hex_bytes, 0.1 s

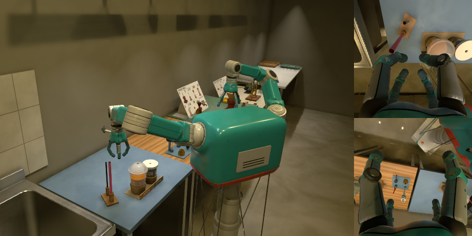R 324 505 1547, 0 100 0, -89 0 -45, 126, tips 0 -73 123, 72 0 123, 0 72 123, -72 0 123. L -253 665 1184, 0 100 0, -26 0 96, 33, tips 0 24 123, 23 0 123, 0 -22 123, -23 0 123. Base. Camera 930, 2 37 93, 100 -4 0

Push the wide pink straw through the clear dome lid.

8008008008008008000008008008008008008008008008008008008008887BC7F6800800800C8D80080E8017EF800802800800800800800800800800800
